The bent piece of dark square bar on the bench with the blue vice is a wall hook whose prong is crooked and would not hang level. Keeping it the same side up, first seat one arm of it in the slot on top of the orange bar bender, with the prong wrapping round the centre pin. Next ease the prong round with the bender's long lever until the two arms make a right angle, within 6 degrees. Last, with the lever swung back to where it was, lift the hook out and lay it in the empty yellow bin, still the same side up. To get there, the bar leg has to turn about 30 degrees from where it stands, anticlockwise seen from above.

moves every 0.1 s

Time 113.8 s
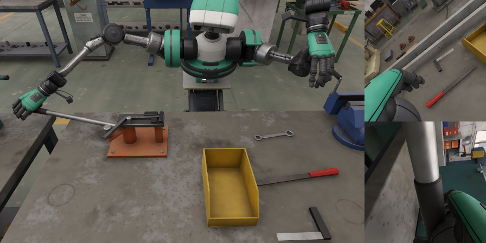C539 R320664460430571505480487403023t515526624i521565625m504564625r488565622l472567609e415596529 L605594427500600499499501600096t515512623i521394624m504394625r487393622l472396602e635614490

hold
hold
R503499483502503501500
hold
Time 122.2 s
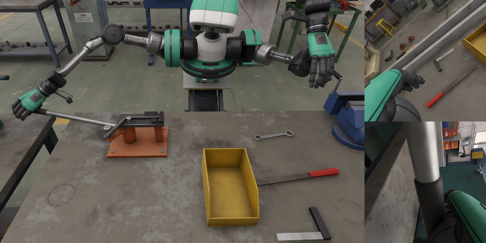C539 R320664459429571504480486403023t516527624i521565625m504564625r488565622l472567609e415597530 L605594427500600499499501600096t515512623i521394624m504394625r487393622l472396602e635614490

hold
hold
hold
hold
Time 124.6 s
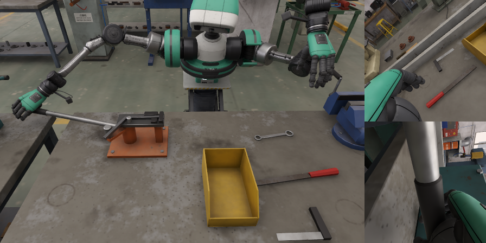C539 R320664459429571504480486403023t515527624i521565625m504564625r488565622l472567609e415597529 L605594427500600499499501600096t515512623i521394624m504394625r487393622l472396602e635614490

hold
hold
R503498483
hold
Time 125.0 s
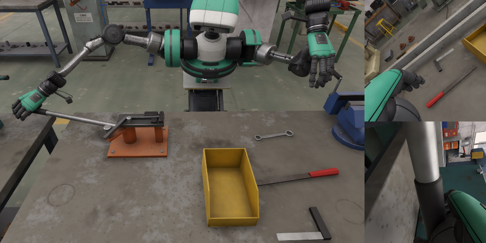C539 R320664459430571504480486403023t515527624i521565625m504564625r488565622l472567609e415597529 L605594427500600499499501600096t515512623i521394624m504394625r487393622l472396602e635614490

hold
hold
hold
hold
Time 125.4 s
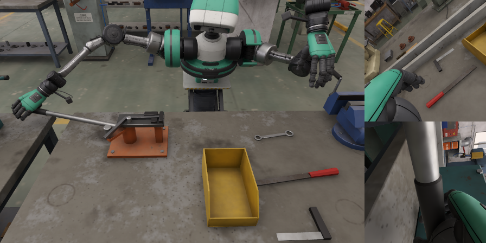C539 R320664459429571504481486403023t515526624i521565625m504564625r488565622l472567609e415597529 L605594427500600499499501600096t515512623i521394624m504394625r487393622l472396602e635614490

hold
hold
hold
hold
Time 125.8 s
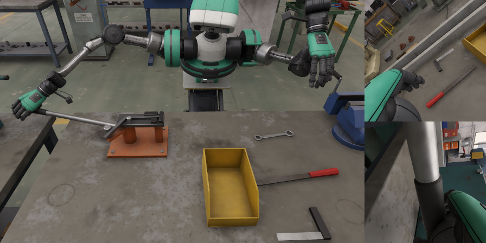C539 R320664459429571504481486403023t515526624i521565625m504564625r488565622l472567609e415597529 L605594427500600499499501600096t515512623i521394624m504394625r487393622l472396602e635614490

hold
hold
hold
hold
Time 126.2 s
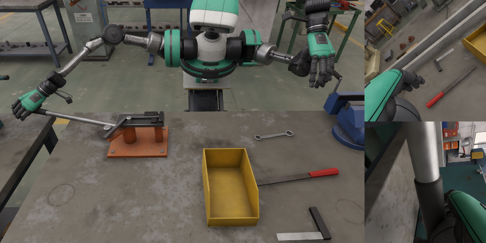C539 R320664459429571504481486403023t515526624i521565625m504564625r488565622l472567609e415597529 L605594427500600499499501600096t515512623i521394624m504394625r487393622l472396602e635614490

hold
hold
hold
hold
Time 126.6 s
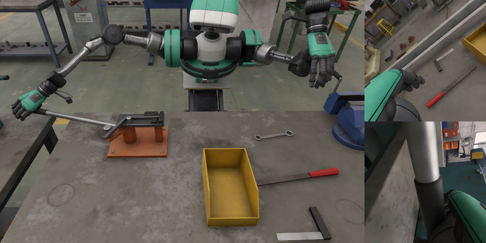C539 R320664459429571504481486403023t515526624i521565625m504564625r488565622l472567609e415597529 L605594427500600499499501600096t515512623i521394624m504394625r487393622l472396602e635614490

R503498483
hold
hold
hold
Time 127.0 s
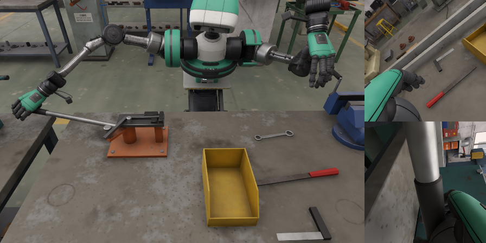C539 R320664459429571504481486403023t515526624i521565625m504564625r488565622l472567609e415597529 L605594427500600499499501600096t515512623i521394624m504394625r487393622l472396602e635614490

Rt502527493
hold
hold
R503499483502503501500t501527493
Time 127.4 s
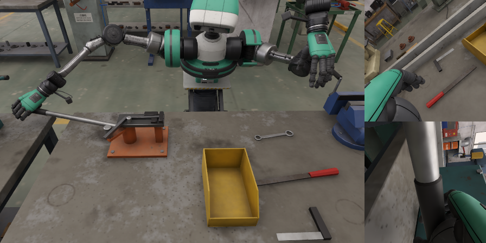C539 R320664459429571504481486403023t515526624i521565625m504564625r488565622l472567609e415597529 L605594427500600499499501600096t515512623i521394624m504394625r487393622l472396602e635614490

hold
hold
R503498483
hold
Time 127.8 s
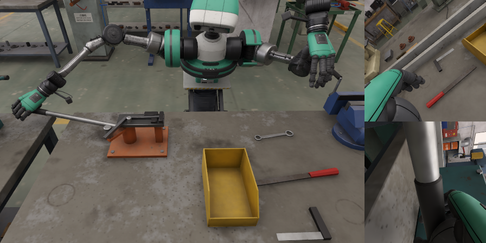C539 R320664459429571504481486403023t515526624i521565625m504564625r488565622l472567609e415597529 L605594427500600499499501600096t515512623i521394624m504394625r487393622l472396602e635614490

hold
hold
hold
hold
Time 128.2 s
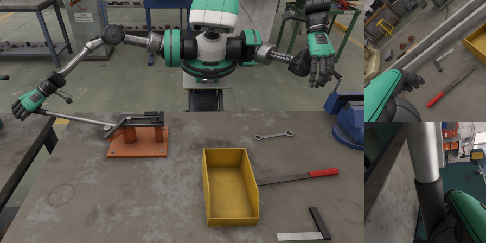C539 R320664459429571504481486403023t515526624i521565625m504564625r488565622l472567609e415597529 L605594427500600499499501600096t515512623i521394624m504394625r487393622l472396602e635614490

hold
hold
hold
hold
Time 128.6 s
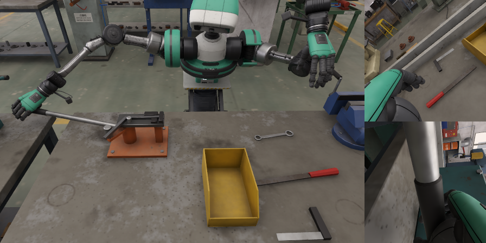C539 R320664458429571504481486403023t515526624i521565625m504564625r488565622l472567609e415597529 L605594427500600499499501600096t515512623i521394624m504394625r487393622l472396602e635614490

hold
R503498483
hold
hold
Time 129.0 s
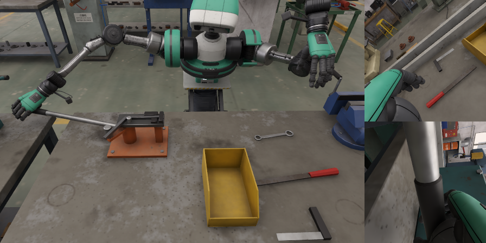C539 R320664458429571504481486403023t515526624i521565625m504564625r488565622l472567609e415597528 L605594427500600499499501600096t515512623i521394624m504394625r487393622l472396602e635614490

hold
hold
hold
hold
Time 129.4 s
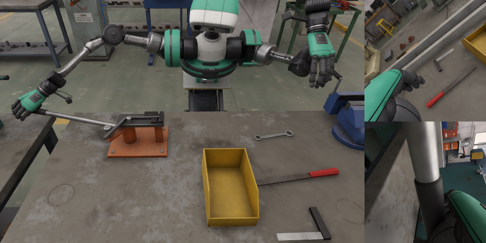C539 R320664458429571504481486403023t515526624i521565625m504564625r488565622l472567609e415597529 L605594427500600499499501600096t515512623i521394624m504394625r487393622l472396602e635614490

hold
hold
R503498483
hold
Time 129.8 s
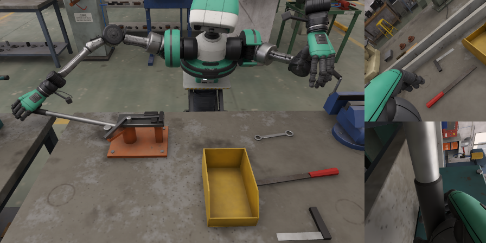C539 R320664458429571504481486403023t515526624i521565625m504564625r488565622l472567609e415597528 L605594427500600499499501600096t515512623i521394624m504394625r487393622l472396602e635614490

hold
hold
hold
R503498482
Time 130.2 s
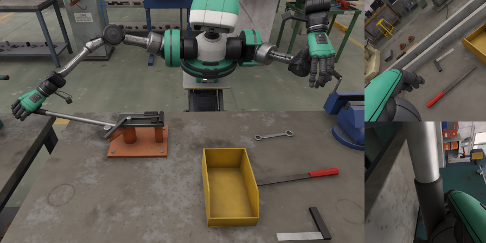C539 R320664458429571504481486403023t515526624i521565625m504564625r488565622l472567609e415597528 L605594427500600499499501600096t515512623i521394624m504394625r487393622l472396602e635614490

hold
hold
hold
hold
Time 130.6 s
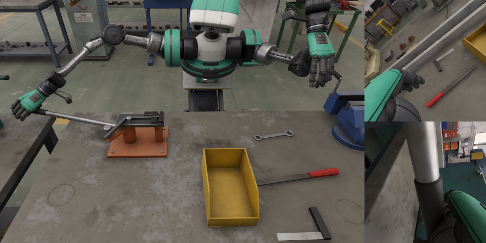C539 R320664458429571503481486403023t515526624i521565625m504564625r488565622l472567609e415597528 L605594427500600499499501600096t515512623i521394624m504394625r487393622l472396602e635614490

hold
hold
hold
hold
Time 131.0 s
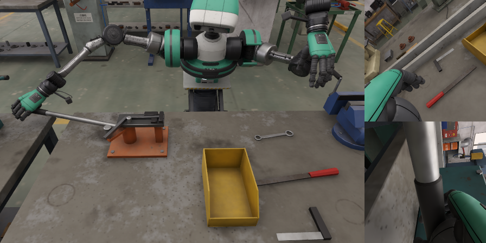C539 R320664458429571503481486403023t515526624i521565625m504564625r488565622l472567609e415597528 L605594427500600499499501600096t515512623i521394624m504394625r487393622l472396602e635614490

hold
hold
hold
hold
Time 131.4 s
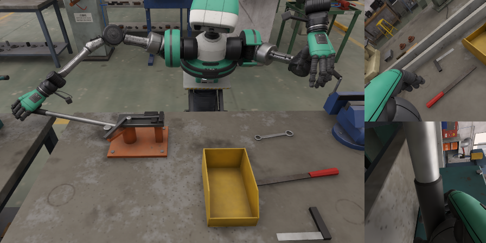C539 R320664458429571503481486403023t515526624i521565625m504564625r488565622l472567609e415597528 L605594427500600499499501600096t515512623i521394624m504394625r487393622l472396602e635614490

hold
Rt501528492
hold
hold
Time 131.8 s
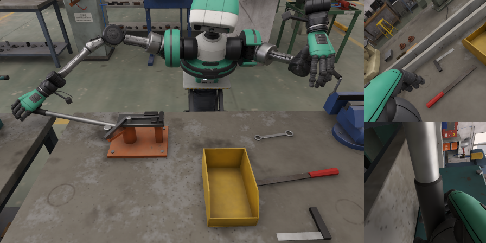C539 R320664458429571503481486403023t515526624i521565625m504564625r488565622l472567609e415597528 L605594427500600499499501600096t515512623i521394624m504394625r487393622l472396602e635614490

hold
hold
hold
hold
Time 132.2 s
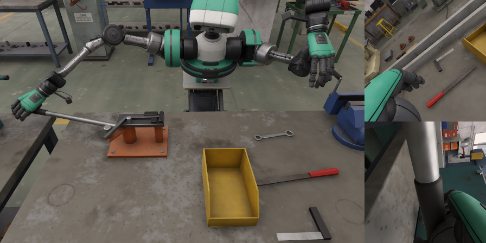C539 R320664458429571503481486403023t515526624i521565625m504564625r488565622l472567609e415597528 L605594427500600499499501600096t515512623i521394624m504394625r487393622l472396602e635614490

hold
hold
hold
hold
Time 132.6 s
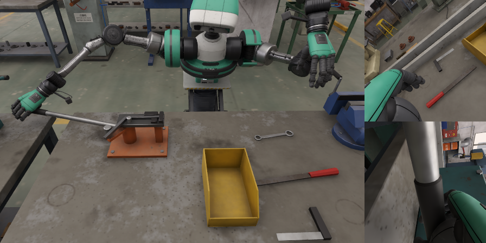C539 R320664458429571503481486403023t515526624i521565625m504564625r488565622l472567609e415597528 L605594427500600499499501600096t515512623i521394624m504394625r487393622l472396602e635614490

hold
hold
hold
hold
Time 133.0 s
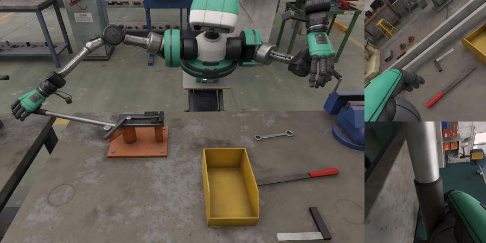C539 R320664458429571503481486403023t515526624i521565625m504564625r488565622l472567609e415597528 L605594427500600499499501600096t515512623i521394624m504394625r487393622l472396602e635614490

hold
hold
hold
hold
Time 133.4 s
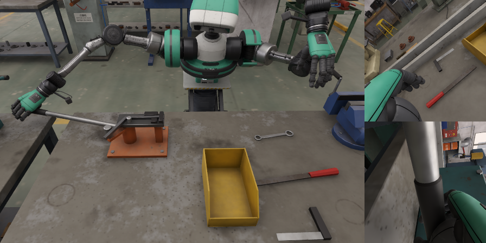C539 R320664458429571503481486403023t515527624i521565625m504564625r488565622l472567609e415597528 L605594427500600499499501600096t515512623i521394624m504394625r487393622l472396602e635614490

hold
R503498484502503502500
hold
hold
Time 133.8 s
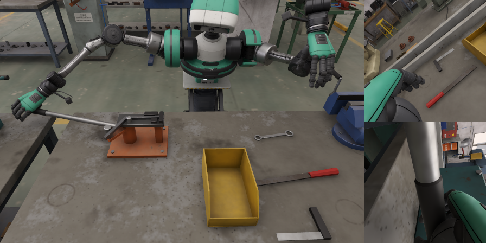C539 R320664458429571503481485403023t515527624i521565625m504564625r488565622l472567609e414598529 L605594427500600499499501600096t515512623i521394624m504394625r487393622l472396602e635614490

Rt501527493
R503498484502503501500
hold
Rt502527493
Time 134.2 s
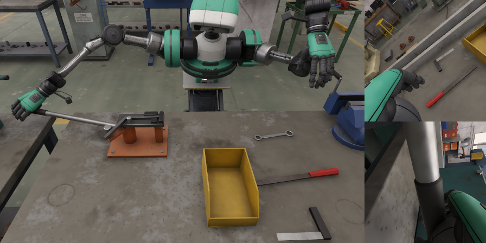C539 R320664458430571503481485403023t514527624i521565625m504564625r488565622l472567609e415597529 L605594427500600499499501600096t515512623i521394624m504394625r487393622l472396602e635614490

hold
hold
hold
hold
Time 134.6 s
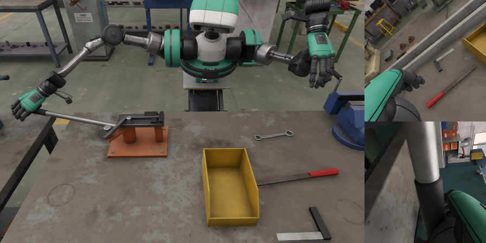C539 R320664458430571503481485403023t514527624i521565625m504564625r488565622l472567609e415597529 L605594427500600499499501600096t515512623i521394624m504394625r487393622l472396602e635614490

hold
hold
Rt503527493
hold
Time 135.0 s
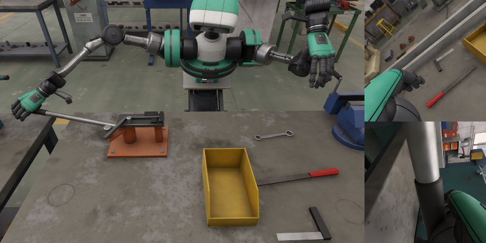C539 R320664458430571503481485403023t514527624i521565625m504564625r488565622l472567609e415597529 L605594427500600499499501600096t515512623i521394624m504394625r487393622l472396602e635614490

hold
hold
hold
hold
